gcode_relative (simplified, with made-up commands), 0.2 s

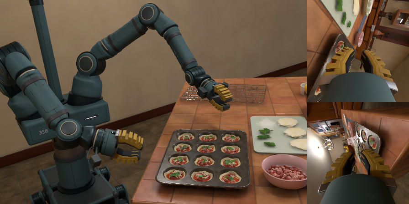R 771 34 129, 51 79 -34, -19 -29 -94, 16. L 675 459 128, 94 -3 -34, 34 -1 94, 16. Camera 1488 -297 562, -82 45 -35, 51 85 -10

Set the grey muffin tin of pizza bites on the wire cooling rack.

T1 G91 G1 X1.1 Y-0.3 Z-12.2 A0.0 B0.0 C0.0 S14.5
T2 G91 G1 X0.1 Y0.4 Z-11.7 A0.0 B0.0 C0.0 S14.5
